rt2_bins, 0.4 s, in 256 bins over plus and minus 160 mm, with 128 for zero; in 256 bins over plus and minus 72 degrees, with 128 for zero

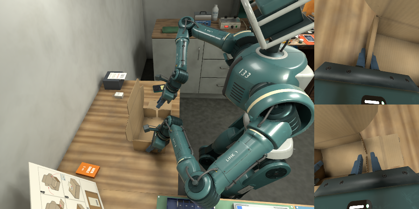R 444 -134 100, 51 -3 -86, -6 -100 0, 24. L 475 101 25, 53 -4 -84, -7 -100 0, 9. Base. Camera 357 690 798, 9 -76 -65, -100 -9 -4

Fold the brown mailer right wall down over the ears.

0 124 61 130 143 141 132 255 128 128 128 128 128 128 238 128 128 128
